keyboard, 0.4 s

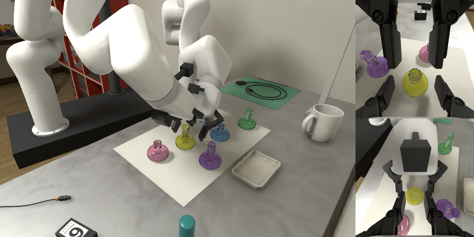R 17 292 509, 33 74 58, 87 0 -49, 38. L 35 356 540, -42 53 -74, -87 0 49, 78. Camera 401, 0 51 86, 100 -1 0

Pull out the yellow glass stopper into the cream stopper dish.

R> d4 f19 w7 L> a4 f13 s6 x26
